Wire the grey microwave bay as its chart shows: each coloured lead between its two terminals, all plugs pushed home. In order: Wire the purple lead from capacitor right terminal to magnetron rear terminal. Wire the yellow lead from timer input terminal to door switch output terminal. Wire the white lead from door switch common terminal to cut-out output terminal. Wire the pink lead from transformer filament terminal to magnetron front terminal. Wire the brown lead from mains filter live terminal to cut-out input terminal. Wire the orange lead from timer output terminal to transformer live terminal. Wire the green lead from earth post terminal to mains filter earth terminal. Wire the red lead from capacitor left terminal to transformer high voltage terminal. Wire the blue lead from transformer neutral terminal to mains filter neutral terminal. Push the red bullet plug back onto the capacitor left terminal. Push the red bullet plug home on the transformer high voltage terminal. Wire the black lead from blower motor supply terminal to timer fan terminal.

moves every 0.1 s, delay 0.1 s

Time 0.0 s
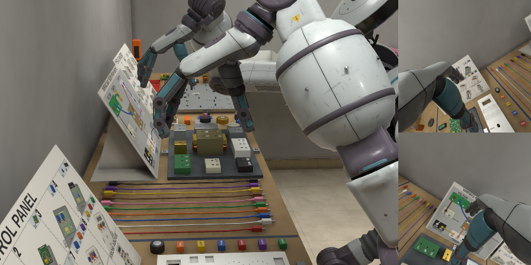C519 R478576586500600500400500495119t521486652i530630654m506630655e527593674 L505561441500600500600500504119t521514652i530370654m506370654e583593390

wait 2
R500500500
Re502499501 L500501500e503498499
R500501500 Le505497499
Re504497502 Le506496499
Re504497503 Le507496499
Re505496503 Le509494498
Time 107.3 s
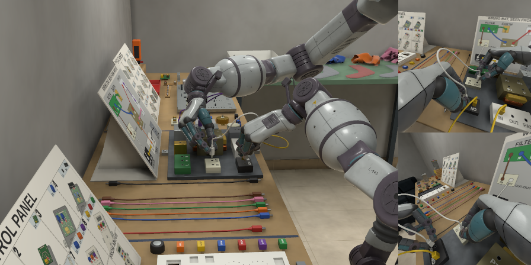C519 R508624576549572451426504432000t521546653i524573656m509556580e598581678 L536624566475584549584494554000t521456653i524430655m509445579e604604446

R500504500 L499502500
R500504500 L500503500
R500503500 L500503500
R500503500 L500504500
R501504500 L500504500
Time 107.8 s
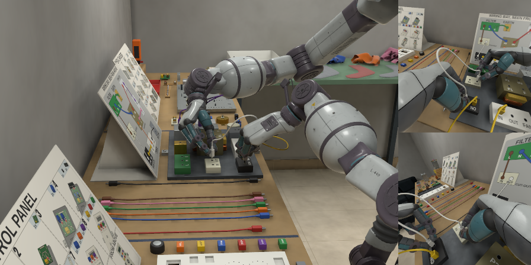C519 R508625576549572451426504432000t521546653i524573656m509555579e598581677 L536625566475583550584493553000t521456653i524430655m509445579e605605446

R501504499 L500503500
R500504499 L500504500
R500505500 L500506500
R500506500t502512497i501489497 L500506500
R501507500t502513496i502487496 L500507500e498500500
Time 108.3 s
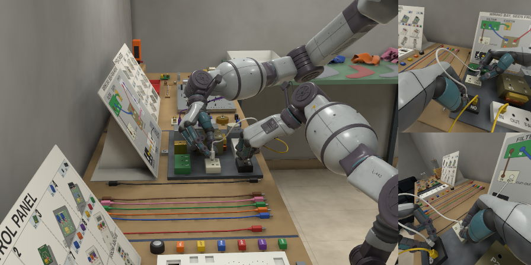C519 R508627576549572451426503433000t522546653i524573656m509555579e598582677 L536627566475583550584493553000t521456653i524430655m509445579e606605446

R501507500t502515495i502486495 L500507501e498500500
R501507500t501516495i502483494 L499508501
R500504499t501517494i502482493 L499506501
R500501500t502518494i503481493 L500503500
R500500500 L500502500
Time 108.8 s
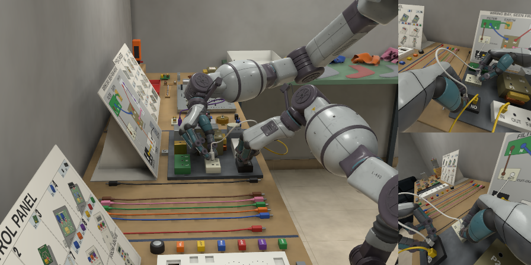C519 R509629576549572451426504432000t522547653i524573655m509555579e599583676 L536628566475583550584493554000t522456653i525430655m509445579e605605445

L500501501
hold
R500499500
hold
Rt501514496i502486496
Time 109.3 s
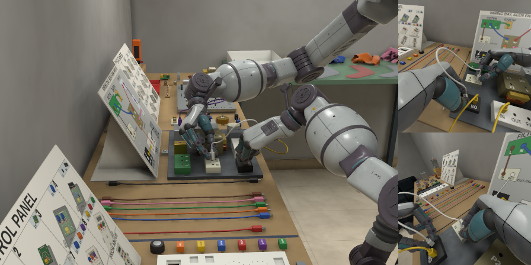C519 R509629576549572451426504432000t521547653i524573655m509555579e599583676 L536628566475583550584493554000t521456653i525430655m509445579e605605445

R499500500t501505499i501495499
Rt501500500i500501500
Rt500499500
hold
Rt500499499i500501499
Rt500498499i499503499
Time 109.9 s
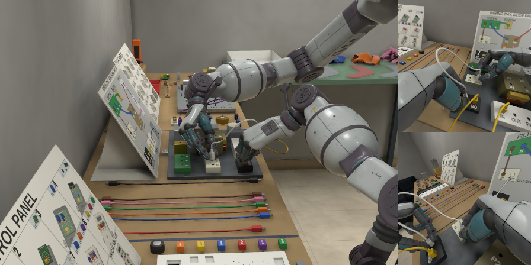C519 R508629576549572451426504432000t521544654i524575656m509555579e598583676 L536628566475583550584493554000t521456653i524430655m509445579e605605445

R501499499t500494499i499505499m500500502
R502497498i499503500m500497505
R501497499t500497500i500500501m500499508
Ri500498500m500500505
Rm500500503
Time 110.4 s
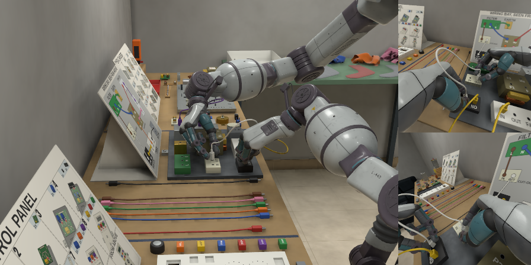C519 R509628575549572451426504432007t521539653i523579655m509553584e599583677 L536628566475583550584493554000t521456653i524430655m509445579e605605445

Rm500500503
hold
Rm500500503
Rm500500503
R501501500
Rm499501503
hold
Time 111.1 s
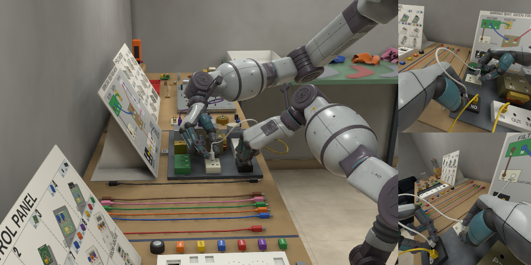C519 R509628575549572451426504432006t521539653i524577655m509554591e599583677 L536628566475583550584493554000t521456653i524430655m509445579e605605445

hold
Rt500502500i500498500
Rt500504500i500496500
hold
Rt500504500i501496500
Rt500503500i500501500
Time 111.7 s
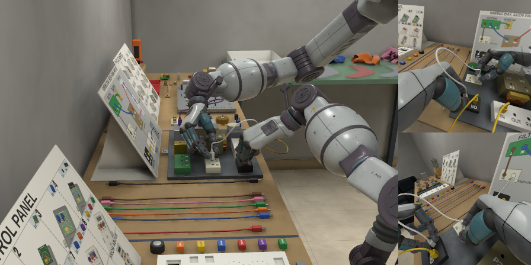C519 R509628575549572451426504432002t521542653i524574655m508554593e599583677 L536628566475583550584493554000t521456653i524430655m509445579e605605445

Rt500503500
Rt500502499i500496499m500500499
Rt501508497i502489497m500500496
Rt502513495i503483494
Rt502515495m501500496
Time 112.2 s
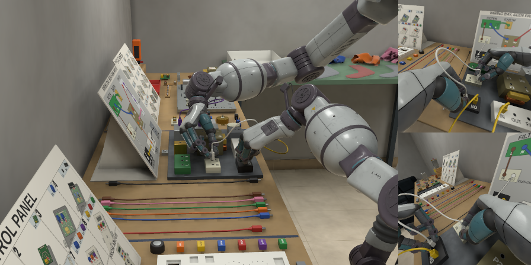C519 R509628575549572451426504432000t522545652i524572655m508555591e599583677 L536628566475583550584493554000t521456653i524430655m509445579e605605445

Ri502485495m501500496
Rm500500496
Rm500500496
Rm500500496
hold
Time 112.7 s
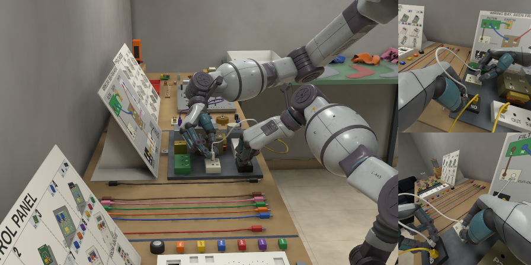C519 R509628575549572451426504432000t521545652i524572655m509555585e599583677 L536628566475583550584493554000t521456653i524430655m509445579e605605445

R500500500501500500500m500500496
R500501499502500501500
R501502499503500501500
R501503499m500501498
R501505499e499498501
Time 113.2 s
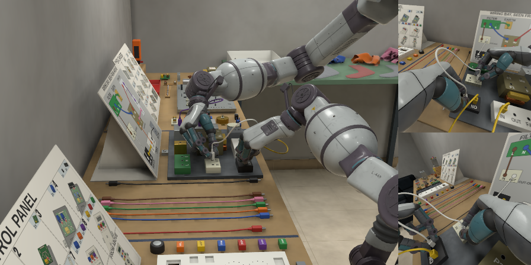C519 R509628575548574453426505433000t522545652i524571655m509555580e598582677 L536628566475583550584493554000t521456653i524430655m509445579e605605445

R501506500
R501507500
R501508500
R501506500
R501503500t500514496
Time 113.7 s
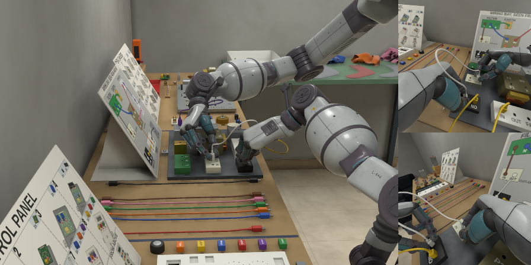C519 R509629575548574453426505433000t523545652i524571654m509556579e598582677 L536628566475583550584493554000t521456652i524430655m509445579e605605445

R501501500
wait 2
Rt501511496i502489496 Lt502485495
Rt500504499i500496499 Lt501490497i501510496m500500502
Rt500499500i500501500 Lt501500500i500498499m500501509
Lt500507501i499491500m500501508
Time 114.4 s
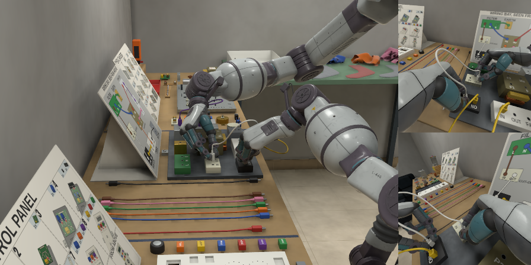C519 R509629575548574453426505433000t522544653i524572655m509556579e598582677 L536628566475583550584493554000t521456652i524429655m509445580e605605445

Rt500499500i500501500 Lt501509501i499490501m500500511
Rt500499500 Lt500509501i499491501
Rt500497500i499502500 Lt500504500i499496500m500501504
Rt500493500i499506500m500499503 Lt500501500i499500500m500500502
Ri499507500m500498505 Lt500499500i500501500
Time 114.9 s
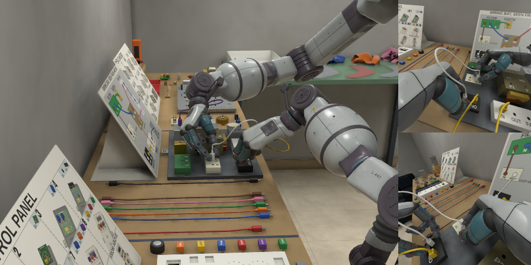C519 R509629575548574453426505433003t522542653i524574655m509556579e598582677 L536628566475583550584493553013t521465654i523419655m509446592e605605446

Rm500499510 L500501500
Ri500502500
Rm500500504
Rm500500503
Rm500500503
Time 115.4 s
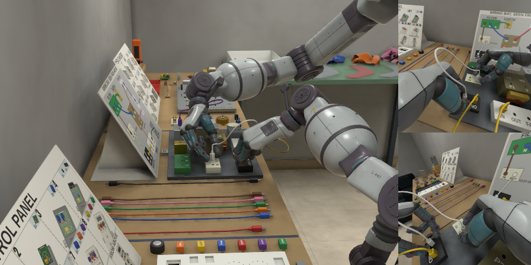C519 R509629575548574453426505433011t522536653i523581655m509554589e598582677 L536628566475583550584493553011t522465654i523419655m509446593e605605446

hold
Rm500500503
hold
R499500501 L501498499t500497500i500503500
R496494504 L503488493t500494500i501506500
R492486508 L506476486e497493489
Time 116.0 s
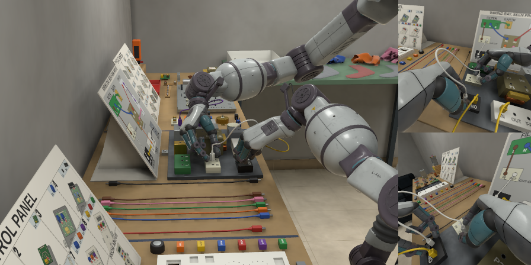C519 R509628576548574453426505433011t522536653i523581655m509554593e598581677 L537626565475583550584493554008t522462654i523422655m509446593e606605445

R488478512 L508463480t500495500i501506500e495489484
R485475514 L509456476t500495500i501506500e494487482
R483473516 L507454473498502498500t499495500i500506500e490483479
R483473516 L501457474496505497500t499495500i500506500e485478478
R484472516 L490471479494510497500t500495500i501506500e480474478
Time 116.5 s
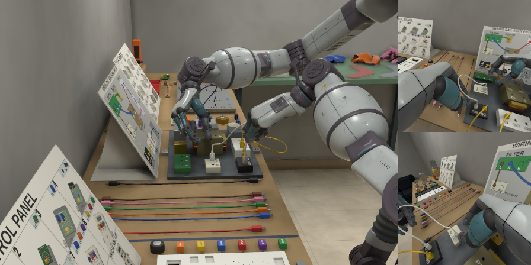C519 R502617582548574453426505433011t522536653i523581655m509554593e594577679 L540607554477584549585493552000t521455654i524430655m509446593e603599437

R485472514 L480487485491515496500t500494500i501506499
R487472511500501500500 L475498489490517495500t500494500i501506499
R489466508500503501500 L473499492490517496500t500494499i500505498
R495465503501505501500 L473501493490517497500
R501465497501506501500 L475502493490517498500t502488496i502511497m500500497e480474490
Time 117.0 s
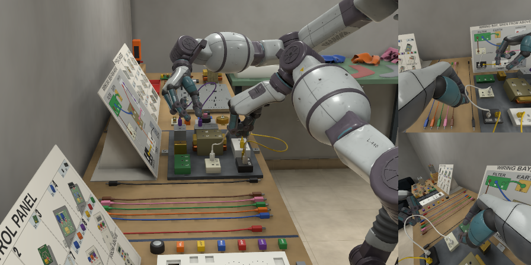C519 R495600588546575452424504435011t522536653i523581655m509554593e590570682 L530602547494592538596494528000t521450654i525434655m509446593e592585427

R503465494501506501500 L475502493490516499500t502483493i503517494m500501496e480474491
R503465494501507501500 L474503493490516499500t502482493i503519493
R502465493500507501500 L475504493490517499500m500500496
R503465493500507501500 L475503493490517500500m500500496
R504465493500507501500 L475502493490516501500t502488496i502512496m500500496
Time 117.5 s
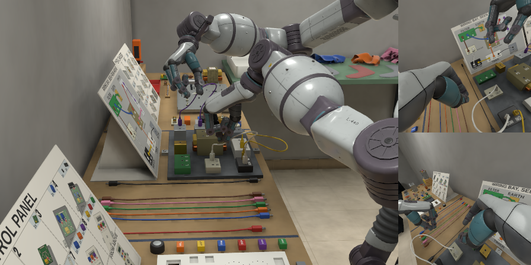C519 R496581585538576448417504445011t522536653i523581655m509554593e591564687 L517604542505598520600495498000t520449653i525435655m509446588e581573424

R504465493501506501500e498484509 L476503493490516502500t501493498i501507498m500500496
R503465493501506501500 L477503494490516503500t501498499i501502499m500500496
R503465492501507501500 L476503494490516503500t501499499i501501499m500499499
R503466492501507501500 L477504493491516504500t501500499i501499500m500500504
R504465492500507501500 L477503493491516504500i500497501m500500507e490483498
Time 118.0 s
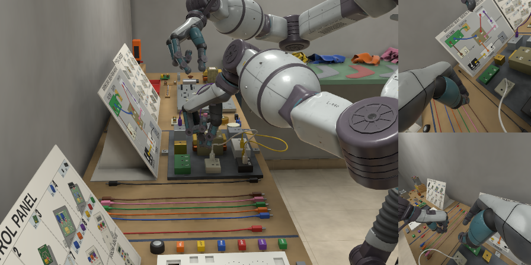C519 R497562581530578445410503456011t522536653i523581655m509554593e590556691 L504606538504600499595496469000t521452654i526436655m509446583e573564424

R505466489500507501500 L477503493491516505500t500497499i499497501m500500507
R505467486501508501500 L476502493491517506500t500496499i499499500
R506471482502508501500 L478505493492517506500t501492498i501506498m500500501
R508474478501508501500 L477504492492516506500t502486496i503512496m500500497
R510485473501508501500 L477504492492516507500t501493498i501506498m500500496
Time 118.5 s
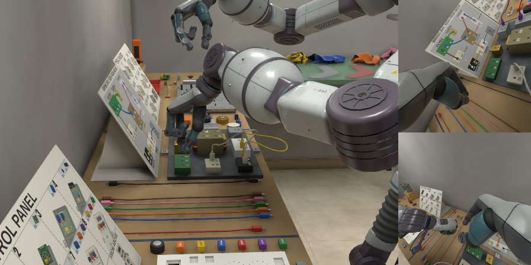C519 R500544572519580443404502471011t522536653i523581655m509554593e584550691 L490608533489598481580497440000t521449653i526435655m509446590e568555424

R510496470501508501500 L477503492493516508500t500497499i500502499m500500496
R510510470502508501500 L478505492493516508500t500498499m500500496
R509520474502508501500 L477504491494516508500
R508527479501508501500 L478504491494516509500m500500499e499488494
R507531483501507501500 L478504491495516509500
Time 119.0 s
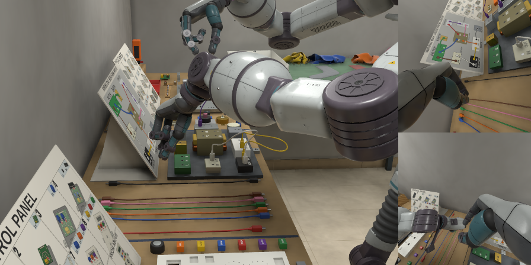C519 R505550558509581443401501486011t522536653i523581655m509554593e579555684 L477610528468591475559498419000t521450653i526434655m509446584e566550423

R506533486502507501500 L478504492495517509500
R505534488502507500500 L478505491496517509500m500500501
R504534488501507500500 L477505490497516510500
R504534488501507501500 L477505489497516510500
R504535490502507501500e505519491 L477505489498516511500t500498499
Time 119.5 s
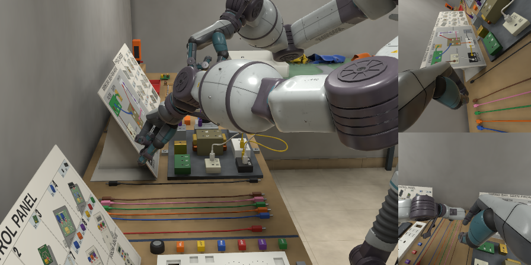C519 R507568551502583444400501499011t522536653i523581655m509554593e582566679 L464612524446582481532499405000t521450653i526434655m509446585e566545420

R504534490502507501500e505519490 L477507490498517511500
R504534490502507500500e506521488 L476516490499517510500
R504533490502507500500e507521487 L475523490500515509500
R504530491501506500500 L481530493500509506500
R503523493501505501500 L489531497
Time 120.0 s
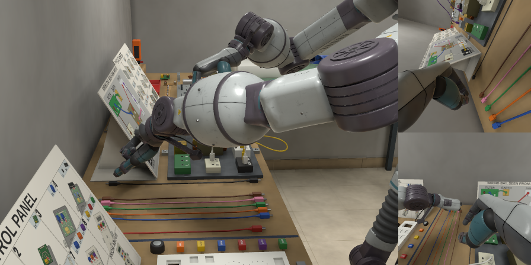C519 R508584546495584446400501510011t522536653i523581655m509554593e584574674 L451620520430571496507501400000t520450652i526434655m509446585e563539420

R502512497 L496520499500501501500
hold
R500499500
hold
hold
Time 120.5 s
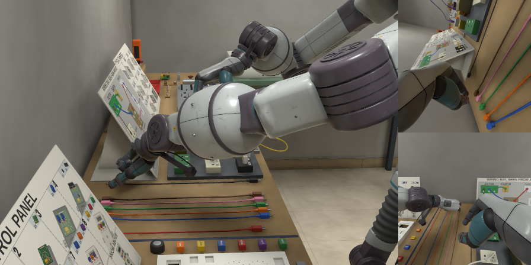C519 R509589545493584447401500513011t522536653i523581655m509554593e586579671 L450626520429570497505501400000t520450652i526434655m509446585e561540423

hold
L500508501
L501516501
L502521501
L500518500500499500500
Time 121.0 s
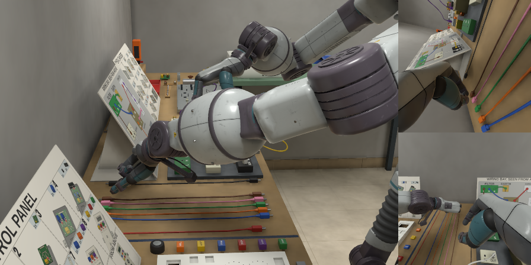C519 R509589545493585447401500513011t522536653i523581655m509554593e586579671 L450632520429570497505501400000t520450652i526434655m509446585e561543425

R500500500 L500514501
L500511500
L499507500
L500506500
L498503500
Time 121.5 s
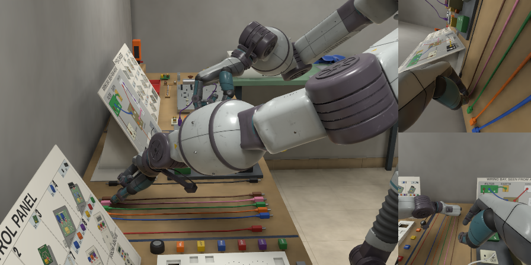C519 R509589545493585447401500513011t522536653i523581655m509554593e586579671 L450637520429571496506501400000t520450652i526434655m509446585e561546427

L494501499
L489500499t501493498i501507498
L486500500t502486496i502513495m500500499
L485499500i502512496m500499497
L484500499t502492498i501508497m500500496
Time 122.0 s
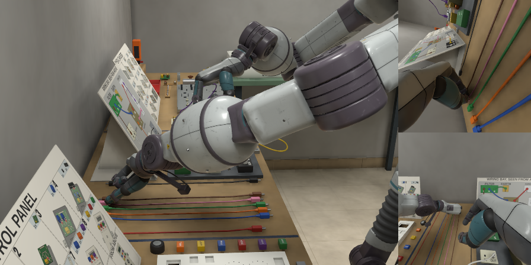C519 R509589545493585447401500513011t522536653i523581655m509554593e586579671 L444638520429571496506501400000t520447652i527436655m509445584e555540432

L484499499t502495499i500506498m500499497
L485499500t502494499i499506498m500500499
L488499500t503493499i500508498m500500501
L491499499t504491498i501509497
Lt504495499i500506498
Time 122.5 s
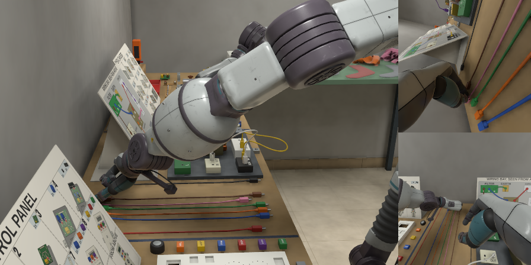C519 R509589545493585447401500513011t522536653i523581655m509554593e586579671 L437638519429571496506501400000t517448653i526436655m509445582e546526443

Lt504500500i499499500m500500504
L500500500m500501506
Lm500500507
Lm500500506
hold
